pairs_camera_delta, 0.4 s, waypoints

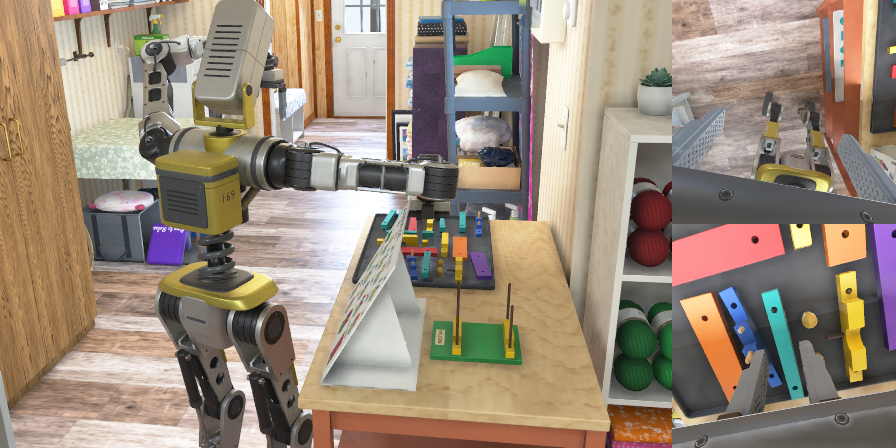R 248 46 1967, 3 94 34, 98 3 -17, 31. L -202 -320 2084, 3 94 34, 86 15 -49, 110. Base. Camera 797, -3 -94 -34

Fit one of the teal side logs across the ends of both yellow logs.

R: position x=-1 y=+55 z=+8 rotation rx=+0.0 ry=-0.5 rz=-0.1 | L: position x=+0 y=+0 z=+0 | base forward=+0 left=+0 turn_left=+0.0
